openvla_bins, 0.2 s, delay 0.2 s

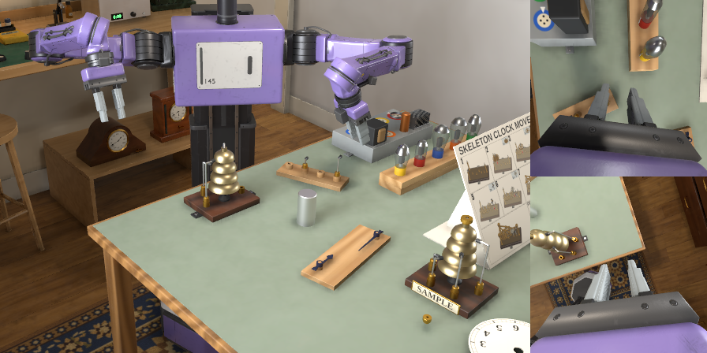R -377 -151 1646, 19 97 13, -85 23 -47, 34. L 260 -112 1832, 30 72 63, 48 45 -75, 34. Base. Camera 917, 3 -88 -47

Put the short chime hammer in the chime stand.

128 128 128 128 128 128 92 115 141 129 128 104 111 93 128 128 128
